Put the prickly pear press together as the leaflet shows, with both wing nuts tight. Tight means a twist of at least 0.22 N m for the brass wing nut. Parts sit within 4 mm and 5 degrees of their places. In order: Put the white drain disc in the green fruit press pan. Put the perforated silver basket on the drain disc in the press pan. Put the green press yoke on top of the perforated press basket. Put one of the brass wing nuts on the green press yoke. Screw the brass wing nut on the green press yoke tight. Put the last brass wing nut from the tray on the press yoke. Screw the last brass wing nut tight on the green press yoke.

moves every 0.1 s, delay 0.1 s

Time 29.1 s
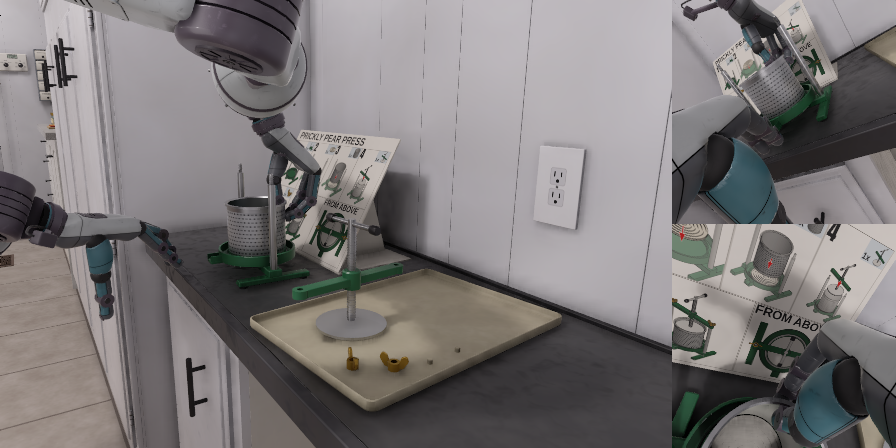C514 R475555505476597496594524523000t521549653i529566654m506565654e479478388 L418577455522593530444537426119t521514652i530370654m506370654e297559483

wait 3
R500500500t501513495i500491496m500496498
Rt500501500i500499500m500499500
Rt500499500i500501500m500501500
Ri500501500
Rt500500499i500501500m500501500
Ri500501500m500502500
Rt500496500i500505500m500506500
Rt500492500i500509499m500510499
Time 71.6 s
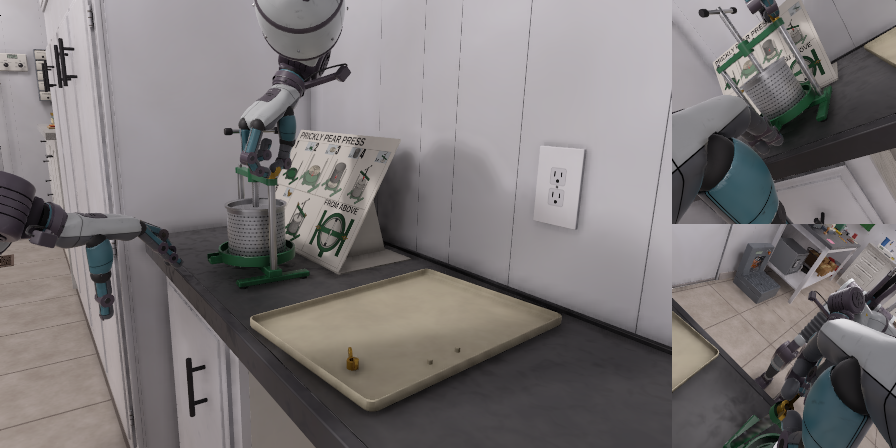C514 R471534481499600500434500425001t517541633i528573636m509554586e480440403 L418577455522593530444537426119t521514652i530370654m506370654e297559483

hold
hold
R500500500500500500500
hold
hold
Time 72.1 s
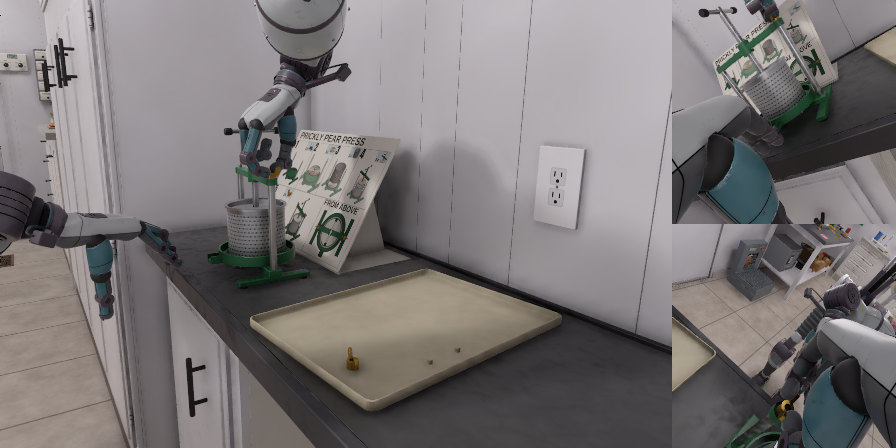C514 R471534481500600500431500427002t517541633i528573636m509554586e480440402 L418577455522593530444537426119t521514652i530370654m506370654e297559483

hold
R500500500500500500500
hold
hold
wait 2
R499500501500500501500t507504499i500497498m500500501
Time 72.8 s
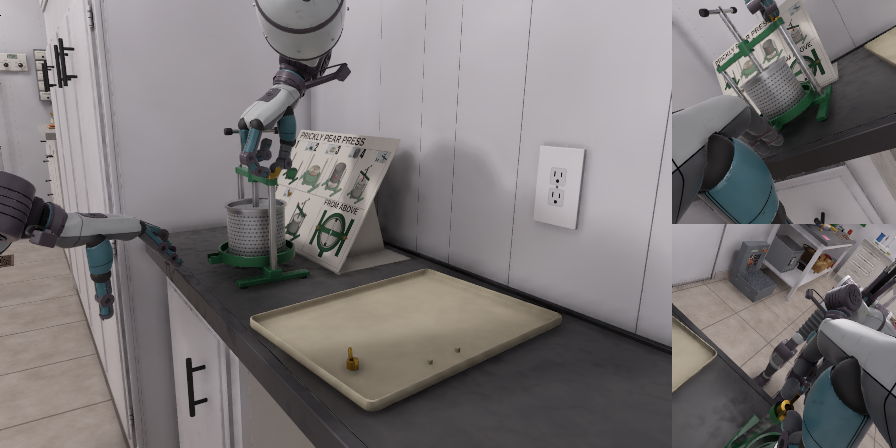C514 R471534481500600500432500427002t517541633i528573636m509554586e480440403 L418577455522593530444537426119t521514652i530370654m506370654e297559483

R499500501501498501500t506501500i499501499m500500504
R499500501501494501500t506498500i499505499m500500506
R499500501500489500500t506497500i499506499m500500506
R499499501500486500500t507496500i499506500
R499498500500485500500t506497501i498504501
